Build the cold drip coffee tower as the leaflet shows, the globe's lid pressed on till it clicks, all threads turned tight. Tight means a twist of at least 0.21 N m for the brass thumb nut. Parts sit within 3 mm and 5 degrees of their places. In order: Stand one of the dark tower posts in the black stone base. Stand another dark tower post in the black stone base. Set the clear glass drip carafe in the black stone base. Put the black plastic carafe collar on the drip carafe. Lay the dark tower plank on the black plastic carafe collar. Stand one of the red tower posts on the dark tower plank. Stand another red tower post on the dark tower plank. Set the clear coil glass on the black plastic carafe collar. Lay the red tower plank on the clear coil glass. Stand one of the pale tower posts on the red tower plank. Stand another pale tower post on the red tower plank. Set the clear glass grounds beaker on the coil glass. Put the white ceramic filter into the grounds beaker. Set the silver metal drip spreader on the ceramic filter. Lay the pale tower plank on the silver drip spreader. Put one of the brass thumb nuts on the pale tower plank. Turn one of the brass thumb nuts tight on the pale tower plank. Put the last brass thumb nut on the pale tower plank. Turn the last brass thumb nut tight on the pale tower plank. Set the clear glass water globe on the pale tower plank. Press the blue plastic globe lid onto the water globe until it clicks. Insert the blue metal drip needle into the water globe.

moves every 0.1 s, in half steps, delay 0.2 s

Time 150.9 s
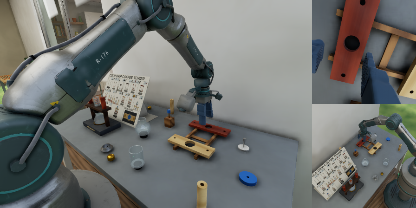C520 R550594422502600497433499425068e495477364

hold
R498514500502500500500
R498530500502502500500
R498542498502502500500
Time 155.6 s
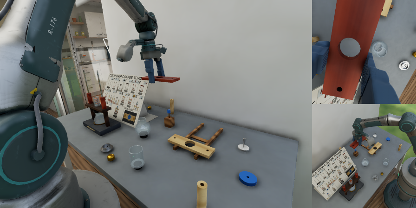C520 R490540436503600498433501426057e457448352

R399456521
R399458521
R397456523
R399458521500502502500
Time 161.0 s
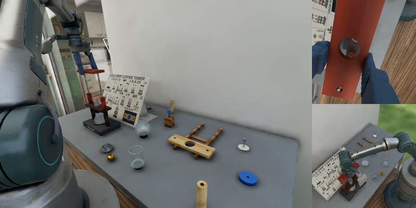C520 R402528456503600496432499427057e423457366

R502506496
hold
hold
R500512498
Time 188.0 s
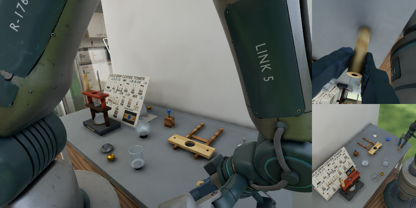C520 R520590322464582545422500437021e500453296

R496466498
R498454500
R498454500
R498460500
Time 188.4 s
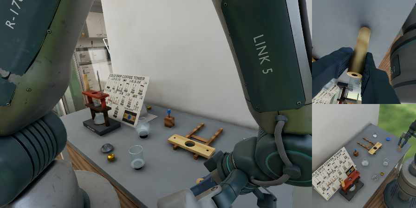C520 R519587322464582545422500437021e497451296

R498474498500500500500
hold
hold
hold
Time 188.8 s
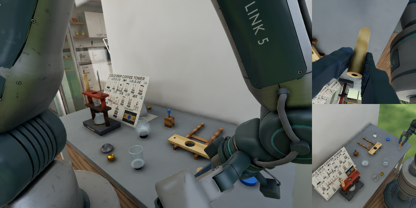C520 R519579322464582545422500437021e491447297

R498480502500502500500
R494458506
R485432517498504498500
R474418529498508498500
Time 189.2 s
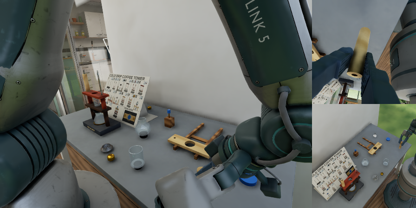C520 R519578322464582545422500437021e490446297

R460414546496514498500
R453422559496516498500
R446432569496518500500
R442442575498520500500
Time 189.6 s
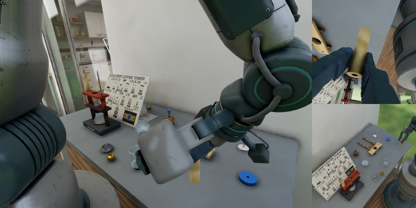C520 R515563328468583545419499442021e472438300

R438450579498522498500
R438454579498522498500
R438454579498522498500
R438454581498522498500
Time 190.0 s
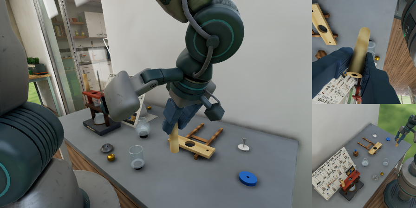C520 R503551344475586545411498454021e449433303

R438456581498522498500
R438456581500522498500
R442456579502522498500
R444456575502522500500
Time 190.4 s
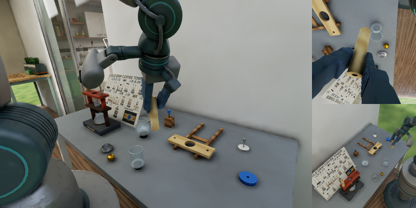C520 R491542360484588546405499469021e430433297

R446458575502520500500
R446458575502520500500
R446458575502520498500
R444456577504520498500
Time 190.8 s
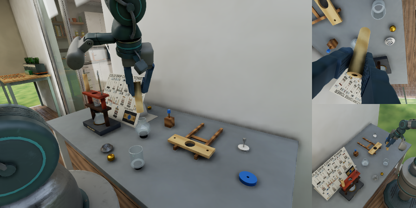C520 R478533376492588547401499485021e423435286

R442456579504520500500
R440454581504520500500
R438454585504522500500
R436452585506522500500
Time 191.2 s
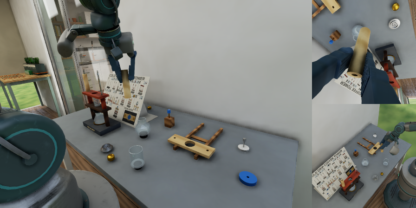C520 R467525392501588547400501500021e429435280

R436454585506522500500
R436454585506522500500
R436454585506522500500
R438452583506520500500
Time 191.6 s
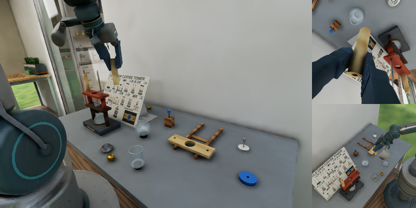C520 R454516408509587548401501516021e437433287

R438452581506520500500
R438454579508522500500
R438458579508522500500
R440462579508520498500
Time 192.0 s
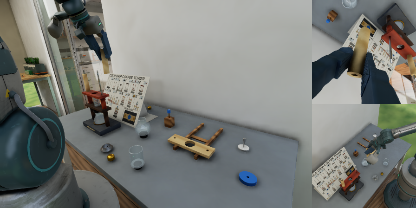C520 R441507426518586548405502532021e438432302

R442472575508518500500
R447484567508518500500
R464502544508512500500
R481514523506506500500
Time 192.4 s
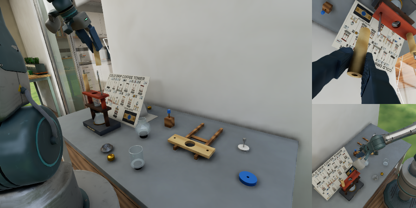C520 R429500443526584548411501546021e434434319

R494512506
hold
hold
hold
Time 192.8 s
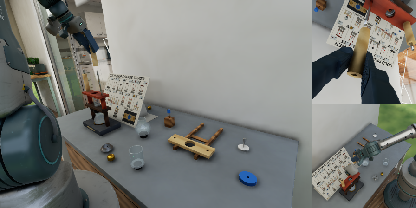C520 R423502449530582549414500552021e431436327

hold
R502496496
R504496494
hold
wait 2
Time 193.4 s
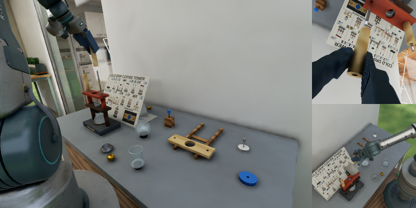C520 R424502449529582550414499552021e431436326

R502498498
R502502496
R504506494
R502508494
R502508496
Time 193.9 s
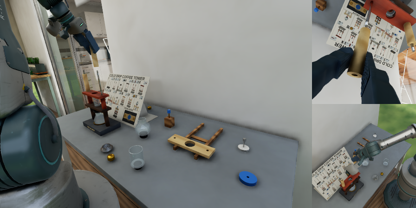C520 R424503449529582550414499552021e431436326

R500510496
R500510496
R500508496
R502508498
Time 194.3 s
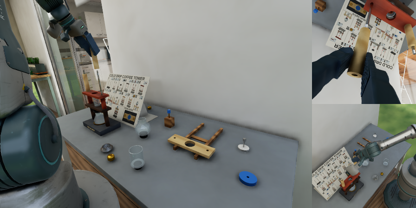C520 R424505449529582549414500552021e431436326

R502508498
R502508496
R500508496
R500508496
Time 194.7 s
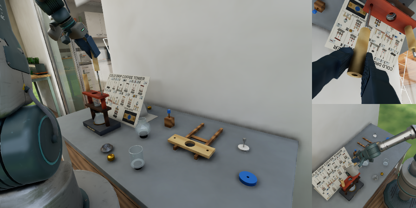C520 R424507449529582550414499552021e431436327

R500510498
R502508498
R502508496
R500508496
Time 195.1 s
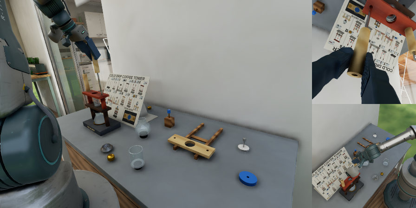C520 R424510449529582550414500552021e431436327

R500504496
hold
hold
R502516496
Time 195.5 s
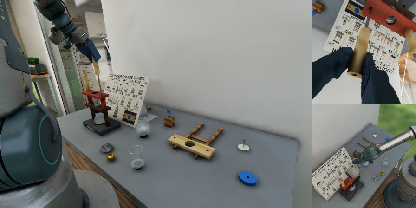C520 R424511449530582550414500552021e431436328

R500538496
R500558498
R500568496
R500574496
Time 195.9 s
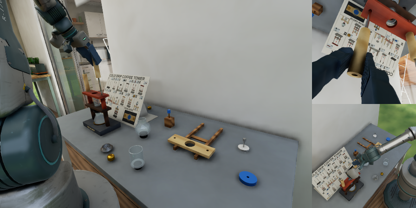C520 R424517449530582550414500552021e430436328

R500574496
R500560496
R500544496
R500524496
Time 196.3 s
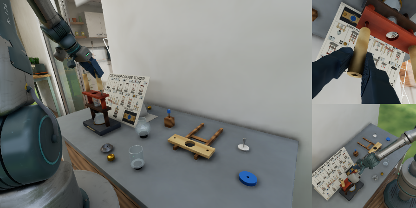C520 R424532449530581550415500552021e429438333

R500514496
R500504496
hold
hold
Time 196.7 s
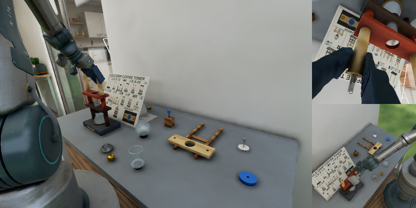C520 R424538449530582550414500552021e428439336

R500496496500500500507
R500496496500500500515
hold
R500496498500500500500
hold
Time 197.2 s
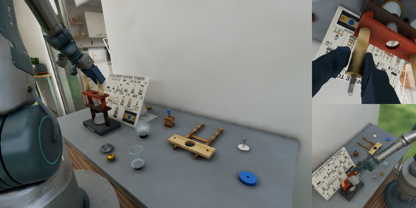C520 R424538449530582549414500552035e428439336

hold
hold
R495482490
R487466479
R476452457500502502500
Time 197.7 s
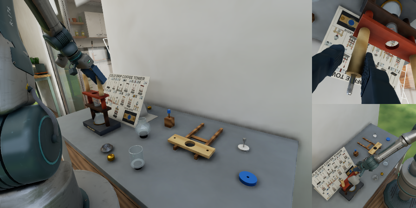C520 R424538449530582549414500552036e428439336

R471450439500504504500
R478470421498508508500
R487498411497514512503
R503528404495522518500
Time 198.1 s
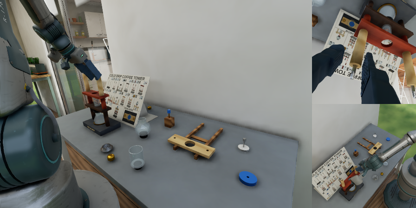C520 R419530442529582549415499553036e429437328

R513544401493526522506
R525554405493530522500
R535554412493530522503
R544556420491530522500
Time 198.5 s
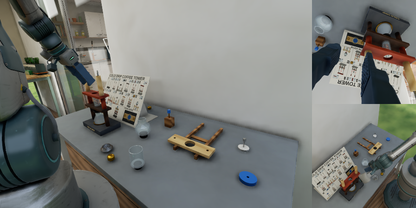C520 R419534423525587543424491564042e433434316

R552554427491532520503
R559554437491532518500
R565554443491532518504
R571554446489532519500
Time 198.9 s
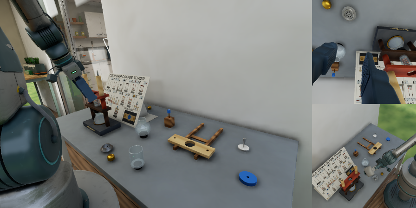C520 R427546406520592534442483579048e436433309

R573554450489532517504
R576554454489534515500
R576552454489534515503
R576552454489534513500
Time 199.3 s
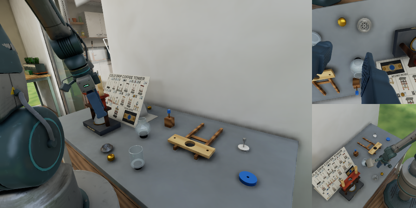C520 R442558396513596524464483592056e438433309

R576552452489532513504
R576552454487532511500
R576552454487534511503
R572550456486532509500
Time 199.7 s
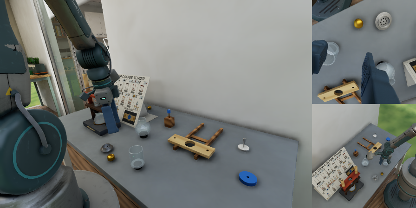C520 R457569387507599513489487599063e441434317

R566546460488530507500
R550534469490522505500
R535522478492514502500
R515510489
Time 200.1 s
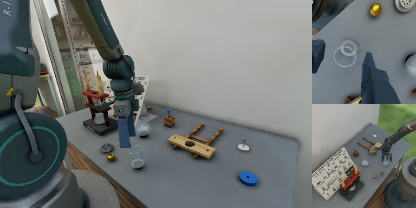C520 R472580378501600504512496599066e450437327

R506502496498502498500
hold
hold
hold
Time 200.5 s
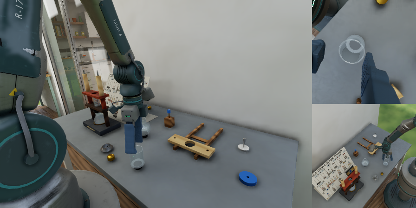C520 R477584376499600500519500598066e454438331

hold
R498498500
R496498500
hold
hold
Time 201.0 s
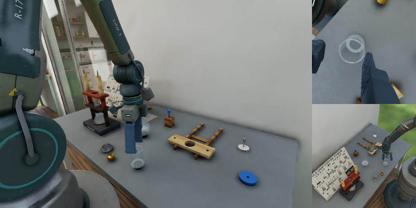C520 R477583376500600500519500598066e454438331

hold
R498514500
R498530502
R498540502
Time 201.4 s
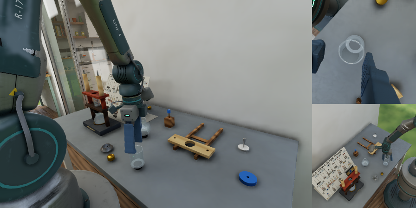C520 R477584376500600500519500598066e454438331

R498540500
R498532496
R498522494
R500510496
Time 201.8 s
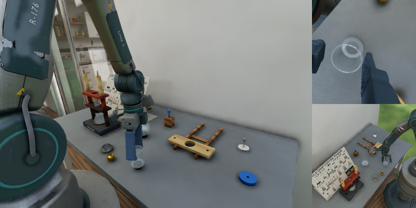C520 R477592376500600499519501598066e457441338

hold
hold
R498498498500500500479
hold
hold
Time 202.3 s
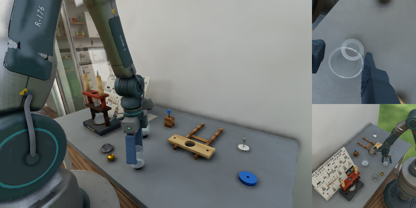C520 R477594376500600500519500598066e459443341

hold
R500498500
hold
R500498498502500500493
hold
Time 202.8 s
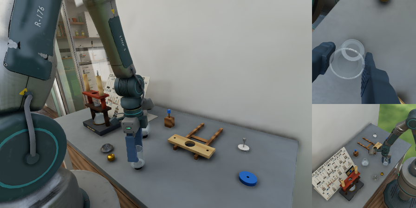C520 R476594376500600500519501598051e459443341

R500496498
R500486500
R500472500
R500458498
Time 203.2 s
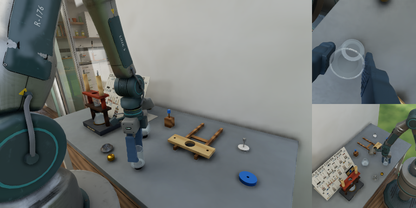C520 R476594376500600500519500598051e459443341

R500452498
R500456498
R500468500
R500482500
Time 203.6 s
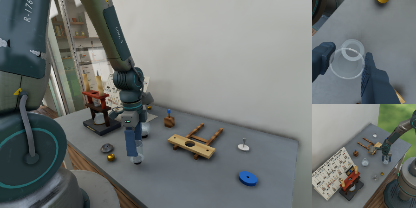C520 R477587376500600501519500598051e455439334

hold
hold
hold
R496478498
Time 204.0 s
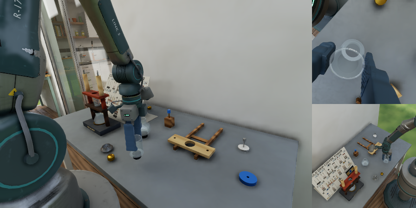C520 R477583376500600500519500598051e453438331

R492454502
R481426513
R469412526498498500500
R452410541
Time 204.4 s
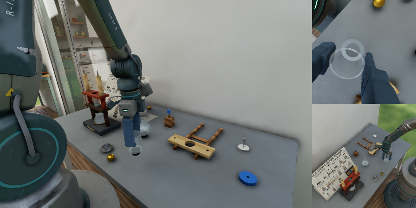C520 R475577377500600500519500598051e451437327

R439418551500496500500
R429426560
R425434562500496500500
R421440566500496502500
